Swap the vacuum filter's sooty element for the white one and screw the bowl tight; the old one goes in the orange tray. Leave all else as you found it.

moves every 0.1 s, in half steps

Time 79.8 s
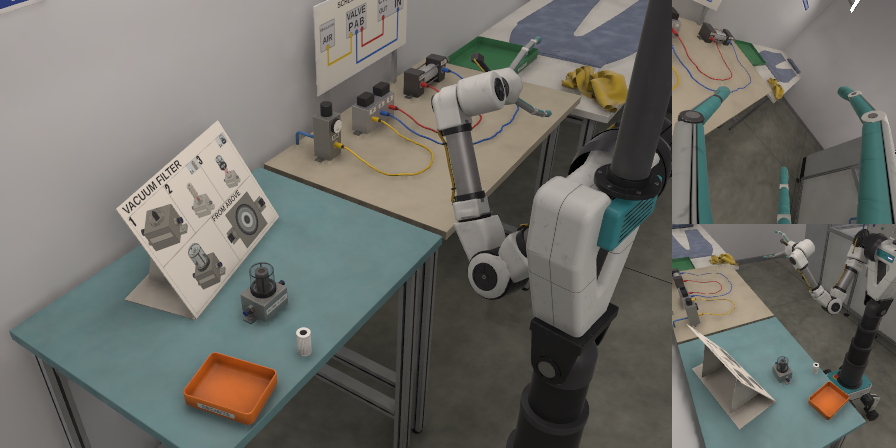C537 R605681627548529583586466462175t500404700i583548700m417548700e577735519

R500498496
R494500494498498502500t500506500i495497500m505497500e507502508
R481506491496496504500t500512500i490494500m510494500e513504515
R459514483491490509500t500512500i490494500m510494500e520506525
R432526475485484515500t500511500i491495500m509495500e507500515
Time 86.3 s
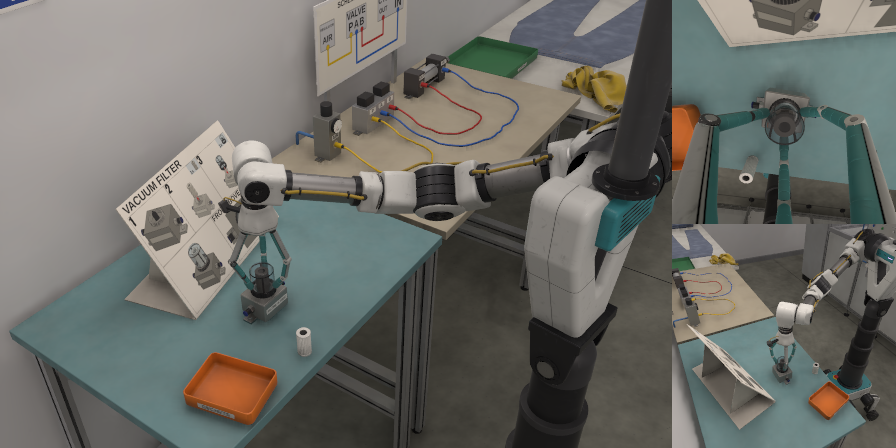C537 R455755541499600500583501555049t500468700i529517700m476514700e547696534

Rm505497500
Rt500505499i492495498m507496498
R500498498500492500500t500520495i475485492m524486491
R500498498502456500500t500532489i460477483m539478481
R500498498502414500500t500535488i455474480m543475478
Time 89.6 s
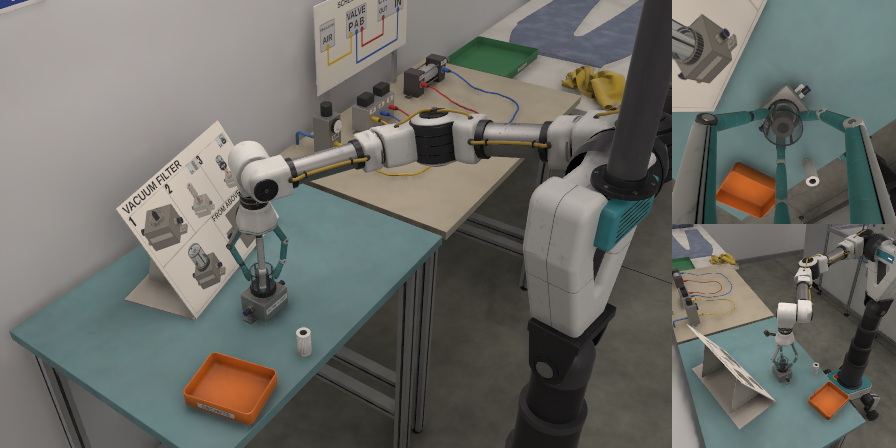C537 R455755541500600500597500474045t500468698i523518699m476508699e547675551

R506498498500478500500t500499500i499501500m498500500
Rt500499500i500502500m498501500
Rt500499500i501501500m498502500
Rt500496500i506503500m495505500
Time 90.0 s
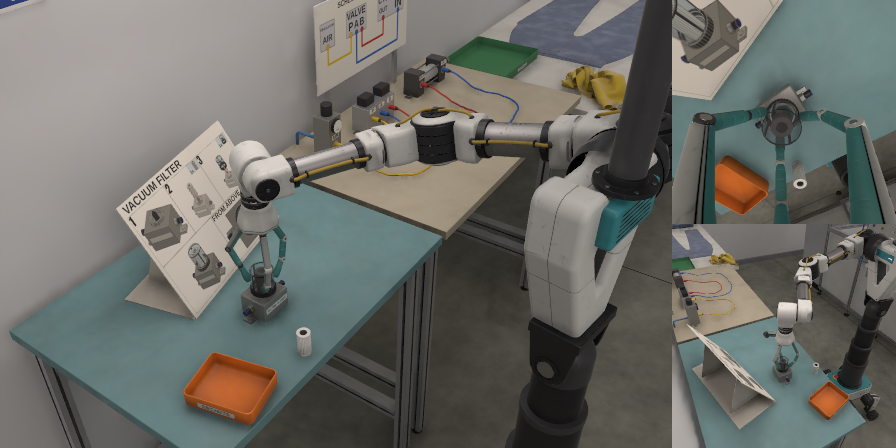C537 R455755541500600500599500483050t500464699i523520699m473508699e547675551

Rt500493500i508501500m492509500
Rt500494501i508500500m494508500
R500498498500508500500t500498501m498506500
R500498498500546500500t500502500
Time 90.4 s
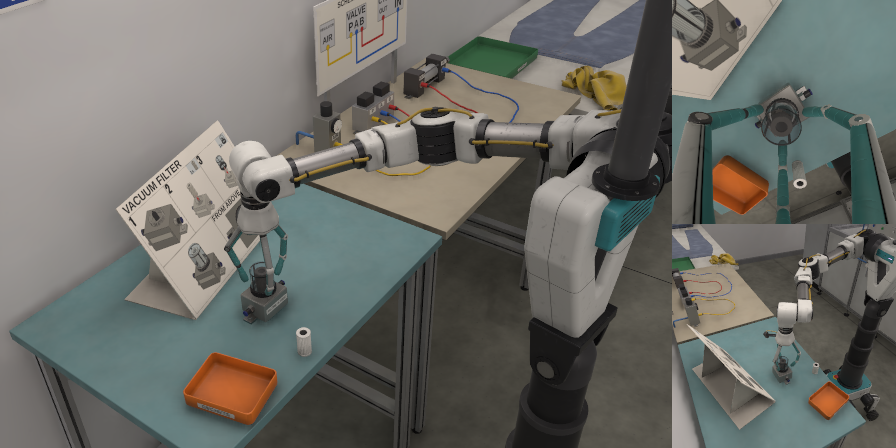C537 R456755541500600500598500483066t500458699i532520699m466518699e547675551

R500498498500592500500t500503500i501499500
R500498498500626500500
R498498498500638500500e497508490
R498496498500640500500
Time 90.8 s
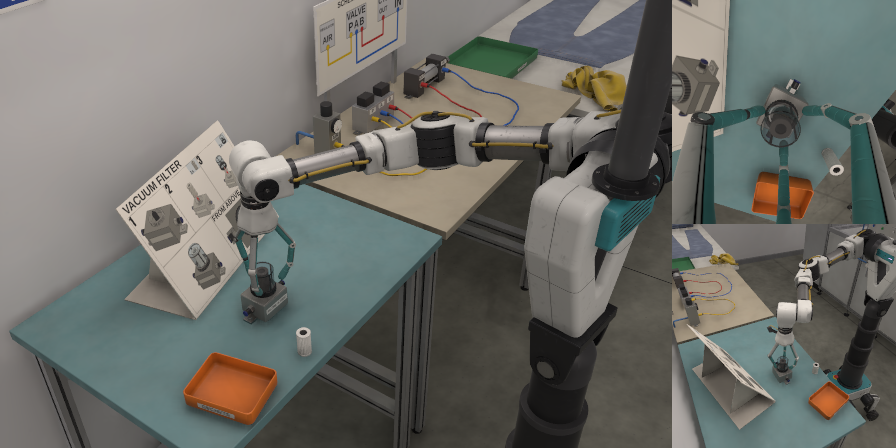C537 R455755541500600500577500436064t500461699i533519699m467519699e547677550

R498496498500642500500
R500498498500642500500
R500500498500642500500
R500498498500642500500e495512488
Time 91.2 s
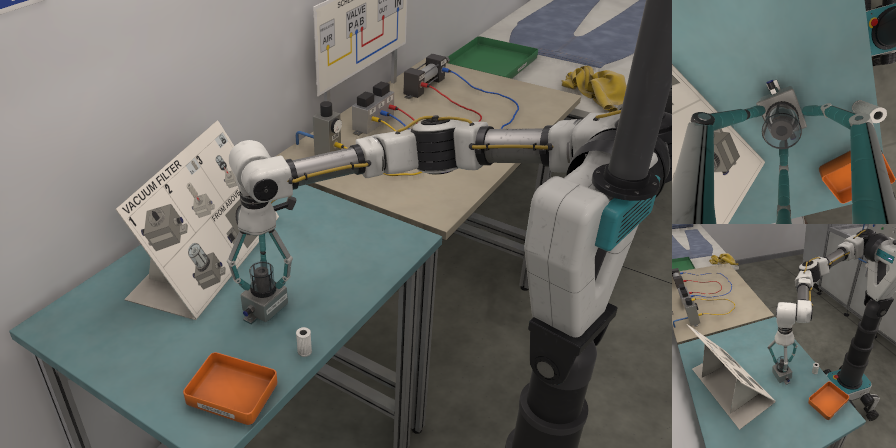C537 R455755541499600500494500400064t500461699i533519699m467519699e547679549

R500498498500642500500
R502498496500642500500
R502498496500642500500
R502496496500642500500
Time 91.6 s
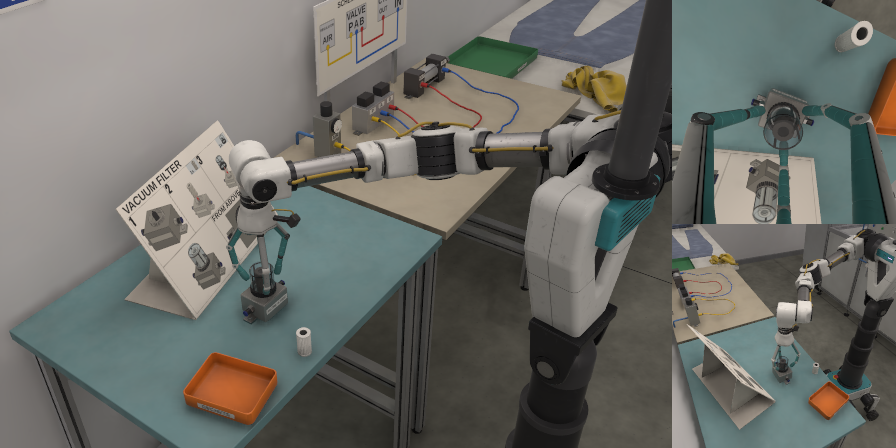C537 R455755541500600500422500438064t500461699i533519699m467519699e548682548

R500498498500642500500e497514484
R500498498500642500500
R500498498500642500500
R502498496500642500500
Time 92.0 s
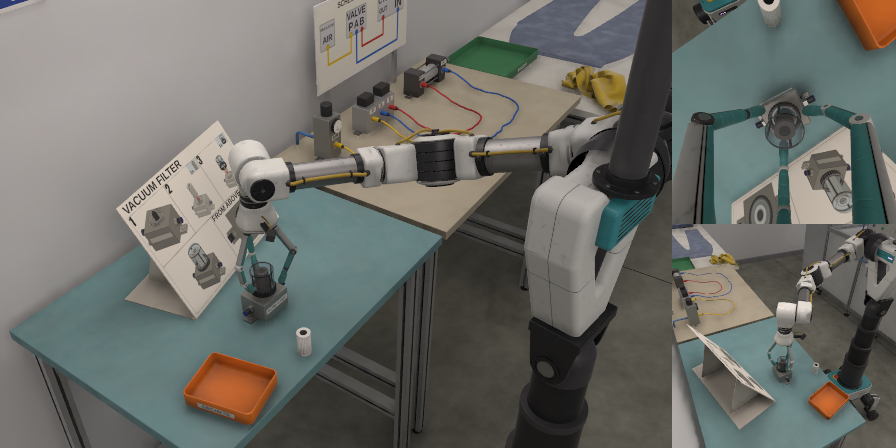C537 R455755542500600500401500516064t500461699i533519699m467519699e547685545

R502498496500642500500e497518482
R502498498500642500500
R502500498500642500500
R502498498500642500500
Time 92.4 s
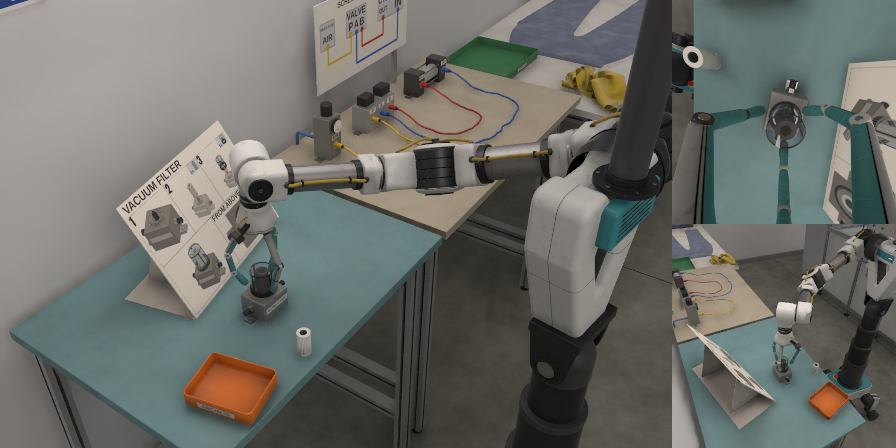C537 R455755542500600500446500584064t500461699i533519699m467519699e547689543

R502498496500642500500e496518478
R500498496500642500500
R500498498502642500500t500502500i498499500m502499500
R500498498502642500500t500505500i497498500m504498500
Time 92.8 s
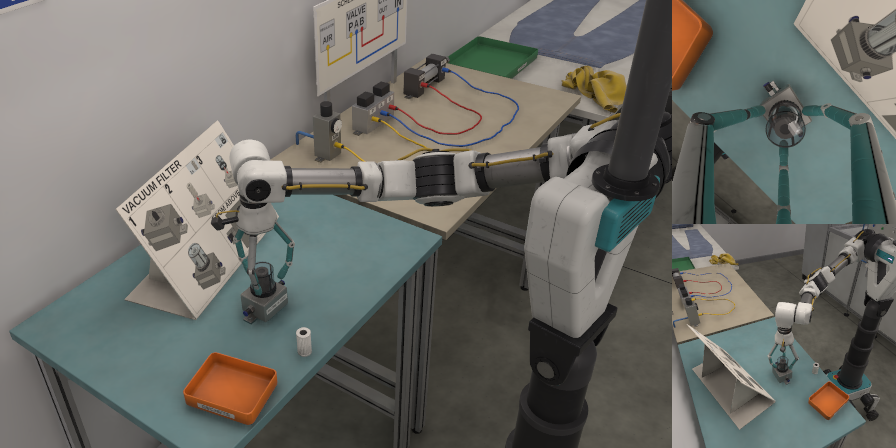C537 R455755541500600500517500599064t500461699i533519699m467519699e547692539

R502498496502634500500i497498501m504498500e494512474
R502500496500594500500t500505500i497498500m504498500
R502498498500550500500t500505500i496498500m504498500
Rt500505500i496498500m504498500
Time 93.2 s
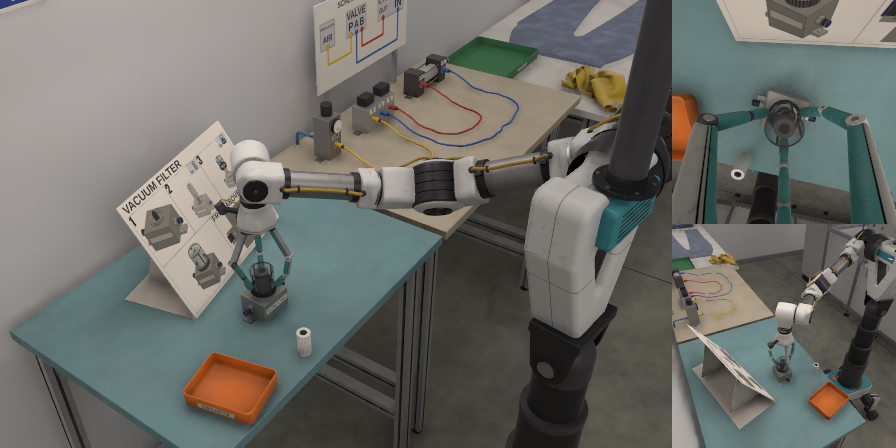C537 R455755541500600500578500563052t500468699i529517699m472516699e546694535

Rt500500501i496498500m504498500
Rt500499500i501500500m504498500
R502498498502492500500m504498500
R502498496502454500500t500507498i493496498m506497498
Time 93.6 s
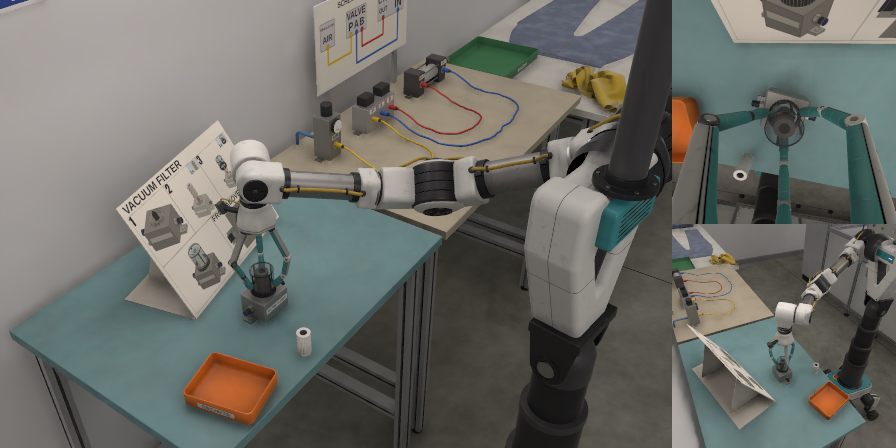C537 R455755541500600500578500563050t500467700i529517699m475514700e546694535

R500498498502408500500t500518496i479488495m519489494
R500498498500374500500t500527492i467481489m531483488
R500496498500362500500t500527491i464477486m535481485
R502496498500360500500i466476486m536482485e502476528
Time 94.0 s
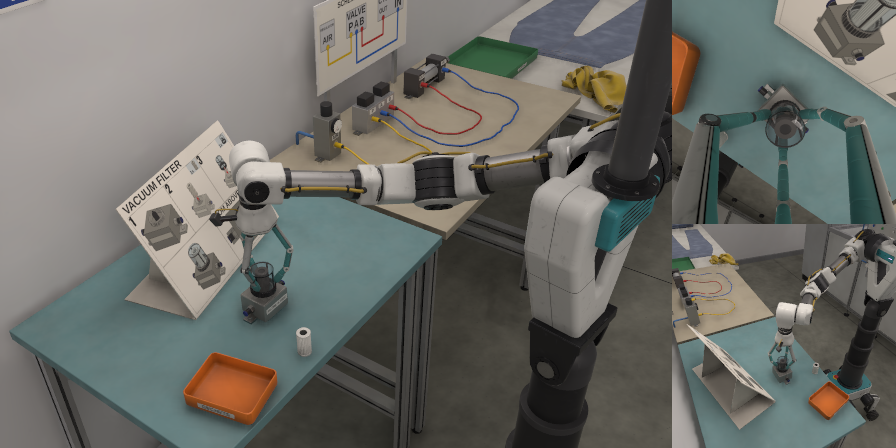C537 R455755541500600501537499593045t500472698i526518699m475512699e546692538

R502496498500360500500t500525492i467475486
R500496498500358500500i468475487m537483486
R500496496498358500500i467475486m537484485
R500496496498358500500
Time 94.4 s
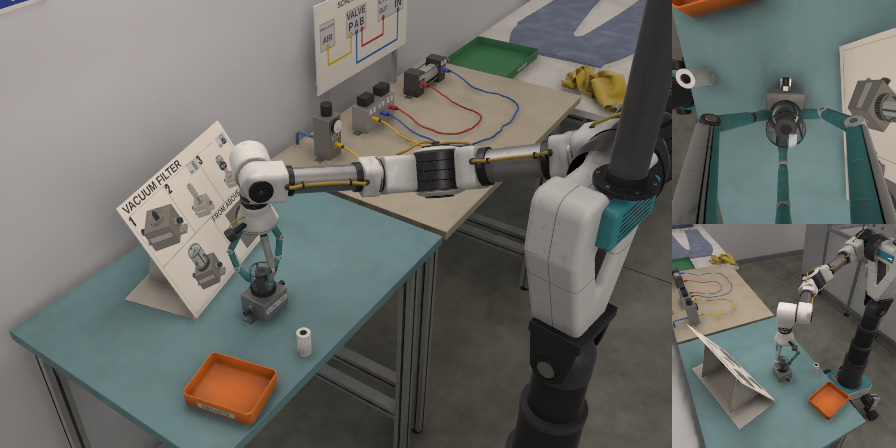C537 R455755542500600501447499585045t500472698i526518699m475512699e547689543

R500496494498360500500e497472516
R500496494500360500500i468474486m538485485
R499496492500358500500
R501496490500358498500
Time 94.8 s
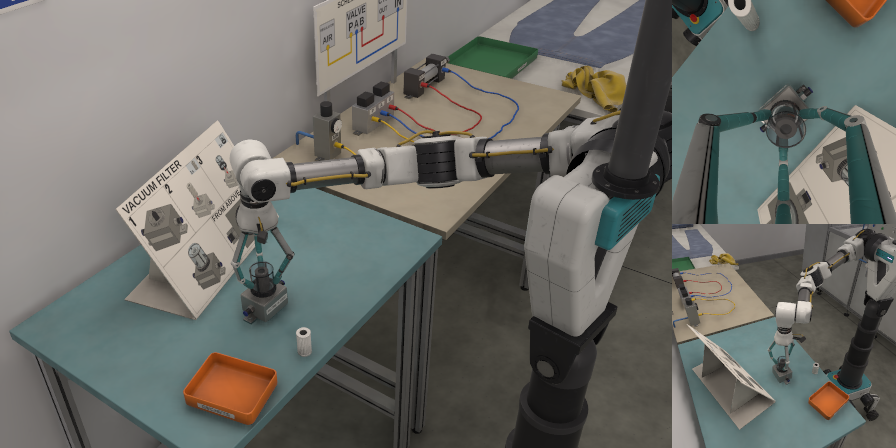C537 R455755542499600501402499519045t500473698i526518699m476513699e548685546

R501496490500358498500t500524493m537486486
R501496490500358498500e496476506
R503496490500358500500e495476510
R503496490500358500500e495476508
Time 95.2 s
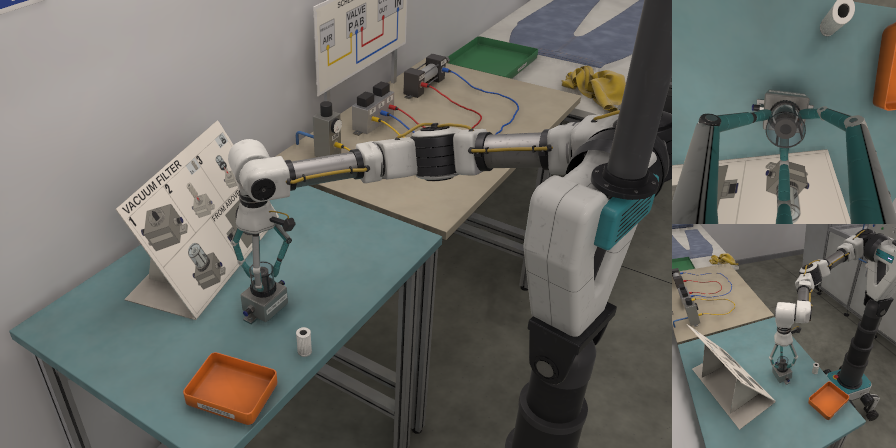C537 R454755542499600500420500440045t500472698i526517699m476514699e547681548

R505496490500358498500m538484485
R505496490502358498500
R507496489502358498500
R507496491502358500500
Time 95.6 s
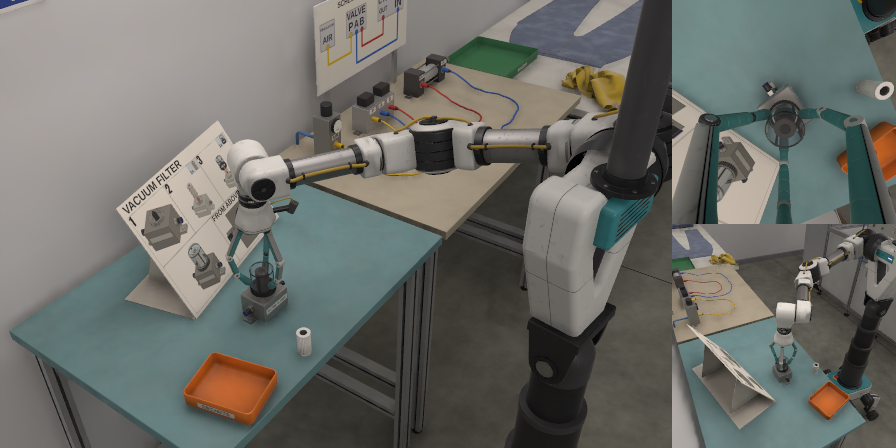C537 R454755542499600500491500400045t500471698i526517699m476513699e547678549

R508496493500358498500
R508496495500358498500e496482500
R508498495502360498500t500527492i468476487m538487486e496482500
R508498497502360500500e498482504
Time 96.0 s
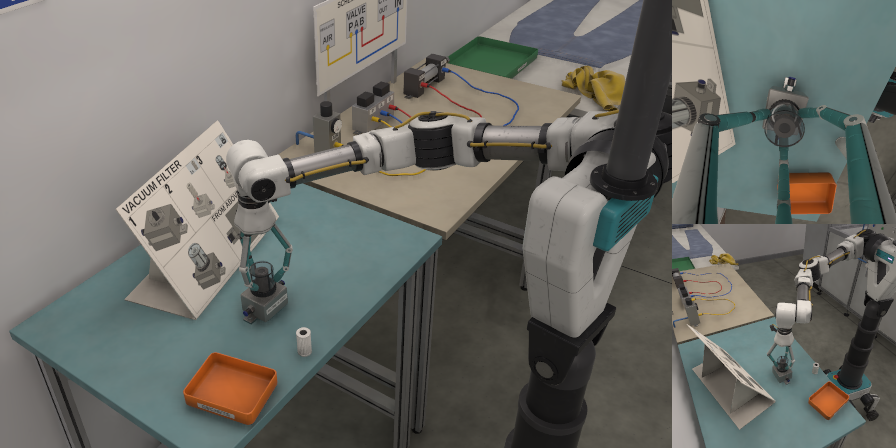C537 R454755541500600500568500426045t500471698i527515699m477513699e547676550

R508496497500366500500t500521494i475482491m528490490
R508496499500400500500t500507499i491494498m509496498
R506498502500442500500t500499500i499501500m499500500
Rt500499500i500501500m498500500
